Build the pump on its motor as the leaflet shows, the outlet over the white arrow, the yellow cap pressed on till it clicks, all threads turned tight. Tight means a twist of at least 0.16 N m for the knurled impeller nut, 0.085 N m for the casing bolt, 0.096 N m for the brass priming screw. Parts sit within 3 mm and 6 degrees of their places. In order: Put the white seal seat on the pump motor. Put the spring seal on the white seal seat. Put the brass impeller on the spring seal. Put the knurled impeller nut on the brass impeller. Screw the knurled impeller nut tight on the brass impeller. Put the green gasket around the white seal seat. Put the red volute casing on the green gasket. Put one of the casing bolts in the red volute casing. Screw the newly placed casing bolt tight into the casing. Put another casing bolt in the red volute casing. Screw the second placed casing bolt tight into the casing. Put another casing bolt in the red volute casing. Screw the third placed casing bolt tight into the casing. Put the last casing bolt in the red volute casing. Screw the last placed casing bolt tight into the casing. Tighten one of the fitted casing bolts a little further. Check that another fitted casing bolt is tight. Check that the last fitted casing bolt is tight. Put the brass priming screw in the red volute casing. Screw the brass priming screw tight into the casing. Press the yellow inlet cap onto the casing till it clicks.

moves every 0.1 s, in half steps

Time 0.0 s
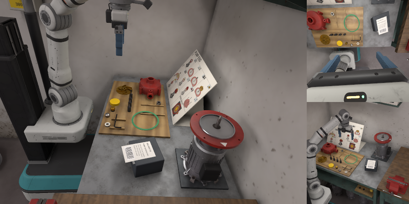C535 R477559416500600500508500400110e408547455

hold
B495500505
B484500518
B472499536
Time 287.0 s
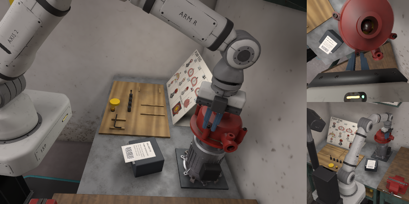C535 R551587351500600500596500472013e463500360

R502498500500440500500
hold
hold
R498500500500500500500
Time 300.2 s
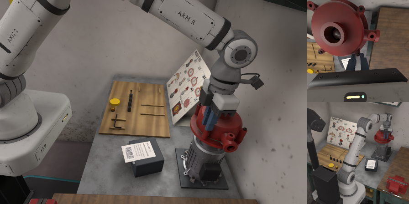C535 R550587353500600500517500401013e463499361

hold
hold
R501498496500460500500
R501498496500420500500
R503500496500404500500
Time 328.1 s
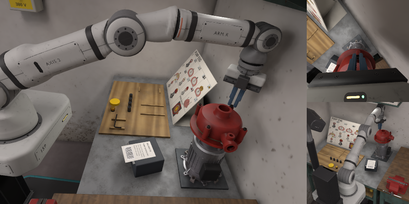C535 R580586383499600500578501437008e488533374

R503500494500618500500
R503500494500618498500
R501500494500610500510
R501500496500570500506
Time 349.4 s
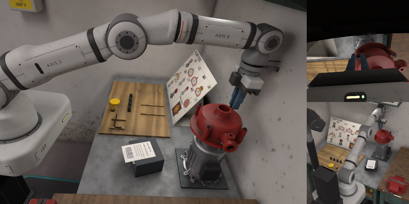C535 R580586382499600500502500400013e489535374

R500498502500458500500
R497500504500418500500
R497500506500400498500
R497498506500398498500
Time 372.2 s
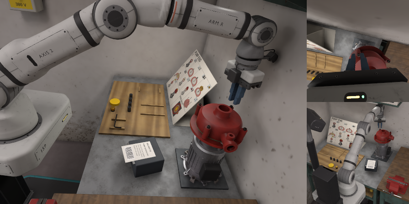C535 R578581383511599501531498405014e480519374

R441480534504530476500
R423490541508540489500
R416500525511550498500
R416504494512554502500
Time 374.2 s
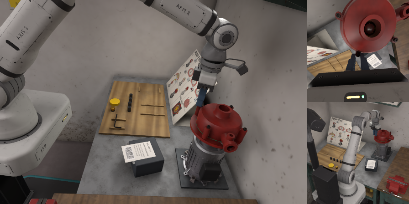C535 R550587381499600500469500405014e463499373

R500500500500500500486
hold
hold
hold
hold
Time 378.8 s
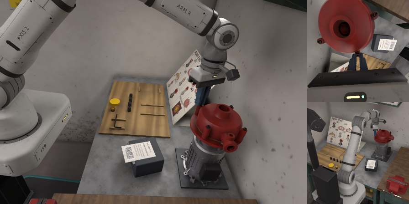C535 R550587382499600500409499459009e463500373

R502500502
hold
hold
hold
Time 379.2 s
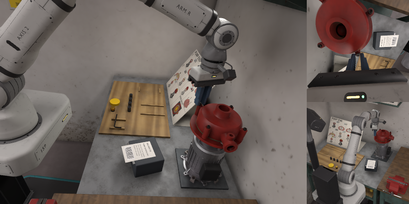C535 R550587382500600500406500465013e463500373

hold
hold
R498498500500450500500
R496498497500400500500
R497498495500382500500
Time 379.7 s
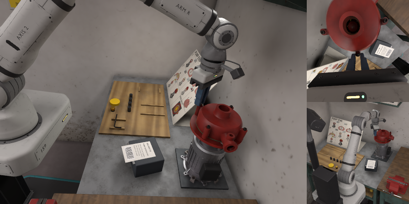C535 R550587382500600500433500426013e463499373

R497500495500390500486
R498500500500432500500
R500500500500476500500
hold
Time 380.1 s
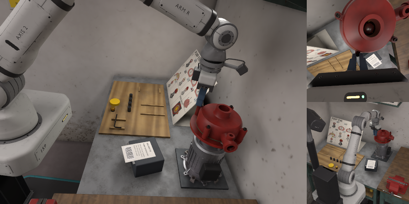C535 R549587381500600500469500405008e463499373

R500500502500508500500
R502500502500550500500
R501500504500594500500
R503500505500614500500
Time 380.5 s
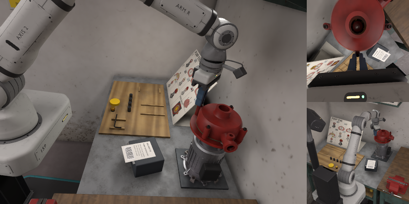C535 R550587381500600500429500429008e463499373

R503500505500610500510
R504500503500570500505
R502500502500526500500
hold
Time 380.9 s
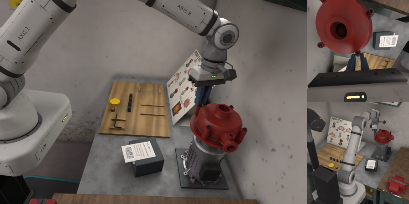C535 R550587382499600500406499465013e463500373

R498498500502492498500
R498498498502450498500
R496498497500406500500
R496500497500386500500
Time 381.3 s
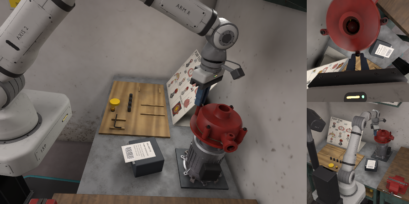C535 R550587382500600500433500426013e463499373

R496500497500390500487
R498500498500432500500
R500500500500476500500
hold
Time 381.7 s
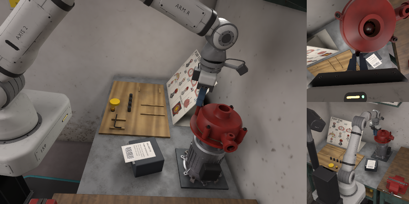C535 R549587381499600501469500405008e463499373

R500500502500508500500
R502500502500550500500
R501500504500594500500
R503500505500614500500
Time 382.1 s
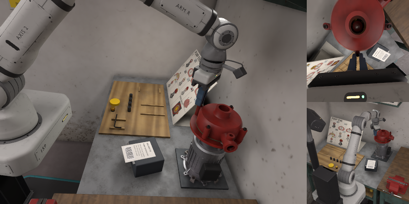C535 R550587381499600500429500429008e463499373

R503500505500610500510
R504500503500570500505
R502500502500526500500
hold
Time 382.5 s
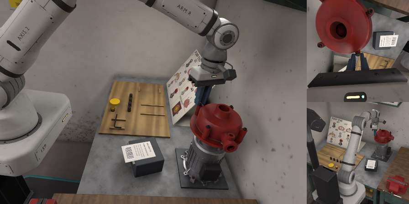C535 R550587382499600500406499465013e463500373

R498498498500492498500
R498498498500450498500
R496500497500406500500
R496500497500386500500
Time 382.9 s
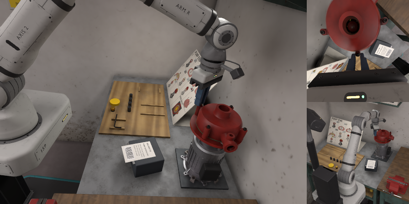C535 R550587382500600500433500426013e463499373

R498500498500390500487
R498498498500430500500
hold
R500500502500496500500
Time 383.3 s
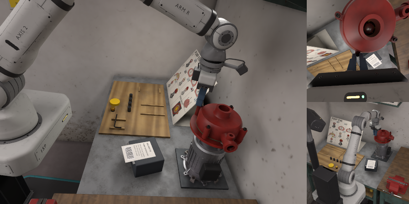C535 R549587381500600500469500405008e462499373

R500500502500508500500
R502500502500550500500
R503500505500594500500
R503500505500614500500
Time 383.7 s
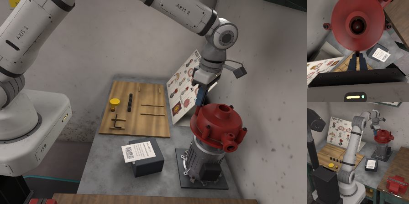C535 R550587381500600500429499429008e463499373

R503500505500610500510
R501500504502572500505
hold
hold
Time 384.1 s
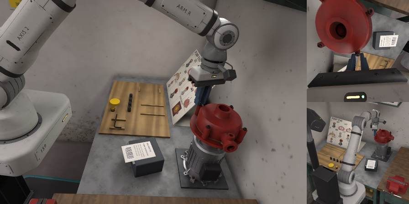C535 R550587382499600500407499464013e463500373

hold
hold
R498498498500452500500
R496498497500402500500
R497498495500382500500
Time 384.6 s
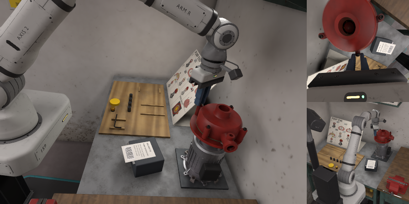C535 R550587382499600500425500434013e463500373

R499500496500390500487
R498500498500432500500
R498500500500476500500
R500500502500496500500
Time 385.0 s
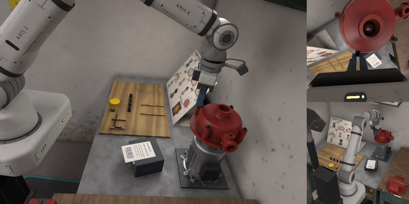C535 R549587381499600500469500405008e463499373

R500500502500508500500
R502500502500548500500
R501500504500594500500
R501500504500614500500
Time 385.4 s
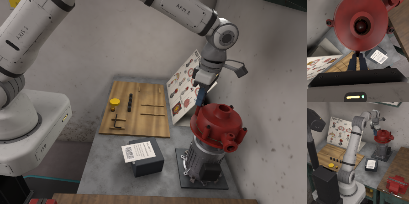C535 R550587381499600500437500422008e463499373

R503500505500610500510
R504500503500570500505
R502500500500526500500
hold
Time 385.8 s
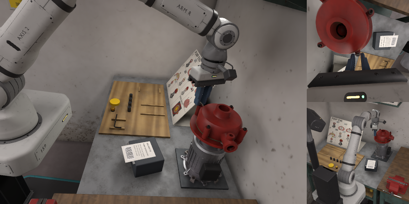C535 R550587382499600500407499464017e463500373

hold
hold
hold
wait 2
R500474500500500492500
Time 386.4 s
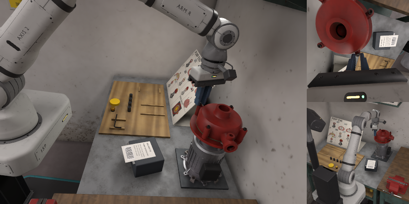C535 R550586382500600500406500465013e463500373

R500446500500500480500
R498416498501498460500
R504402489500494445500
R518414457495480450500
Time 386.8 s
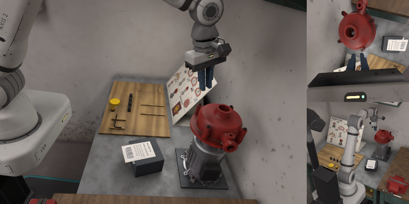C535 R551568380531595501413529461013e447488371

R532444425490466468500
R546478407485458485500
R549498403481454494500
R557518415476450498500
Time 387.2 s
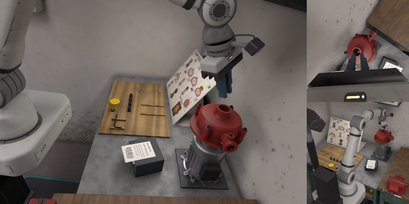C535 R560564360541591502434531432013e446488365

R568536431476446500500
R576558461477448504500
R574570487478454508500
R555562500486466522500
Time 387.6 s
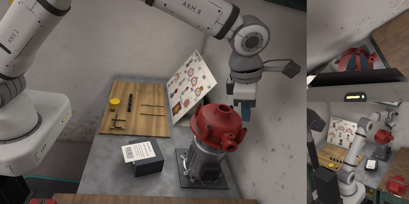C535 R576577353535594501462515409013e463500360

R536546503493478537500
R524536500494484544500
R514526503497492540500
R502514502498498534500
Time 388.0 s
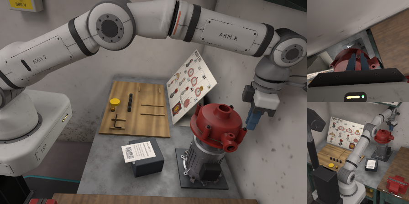C535 R581583353506600501469502405013e483524360

R494504499498500520500
hold
R498496502
hold
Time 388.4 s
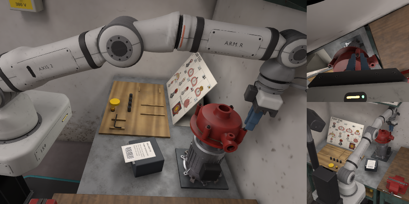C535 R580583353500600500469500405013e488534360

hold
R500508502
R500514502
R500516500
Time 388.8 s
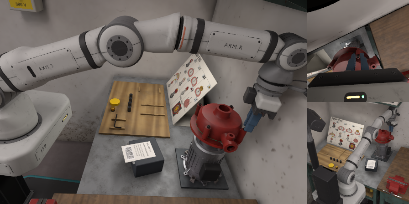C535 R581586353500600500469500405013e488533360

R500512500
R500506500
hold
hold
hold
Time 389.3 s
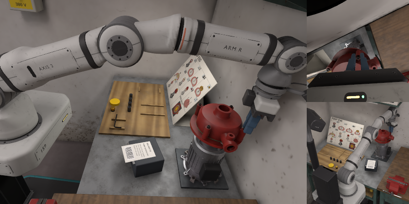C535 R581587353500600500469500405013e488533360

R498500500500500500487
hold
R500498500
hold
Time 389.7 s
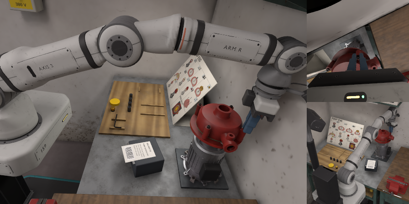C535 R581587353500600500469500405009e488533360

hold
hold
R500498500500508500500
R500498500500550500500
R498498498500594500500
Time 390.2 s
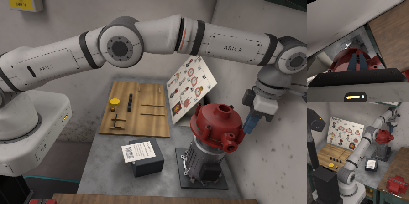C535 R581587353500600500454500411008e489534360

R496498497500614500500
R496498499500610500510
R498498500500570500504
R500498500500526498500
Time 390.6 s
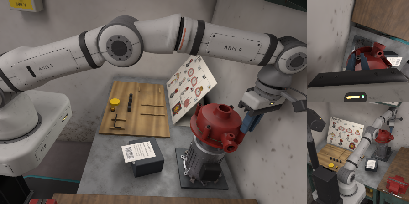C535 R580587353499600500407499463015e488533360

hold
R498498500500492500500
R500500502500450502500
R502500502500406500500
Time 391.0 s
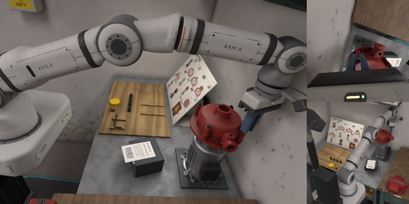C535 R580587353499600500413499451013e488533360

R504500503502386500500
R502498502500390500487
R502502502500430500500
hold
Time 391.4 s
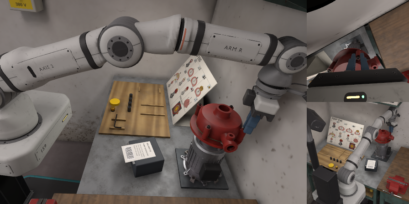C535 R581587353500600500467500405012e489534360

R498500500500496500500
hold
hold
R500500500500508500500
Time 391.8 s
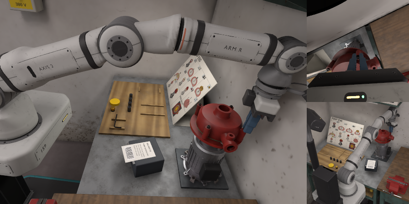C535 R581587353500600500469500405008e488534360

R498500500500550500500
R498500498500594500500
R496500497500616500500
R498500498500612500510
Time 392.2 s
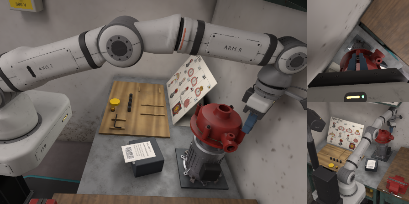C535 R580587353499600500422500438009e488533360

R498500500500570500504
hold
R500498500500504500500
R500498500500492500500
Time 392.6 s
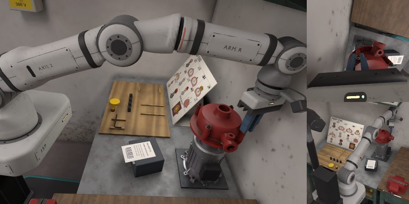C535 R580587353499600500406499465013e488533360

R502498500500450500500
R502498502500406500500
R502500502500386500500
R502500502500390500487
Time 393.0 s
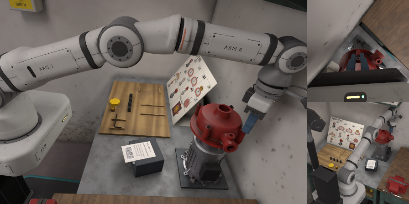C535 R580587353499600500441500419013e489534360

R502500502500430500500
hold
hold
hold
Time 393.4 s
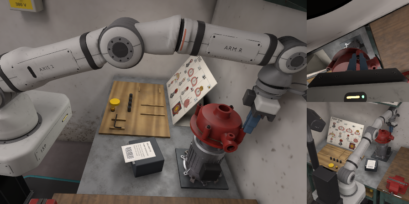C535 R581587353499600500469500405009e489534360

hold
R498500500500508500500
R498500500500550500500
R496500497500594500500
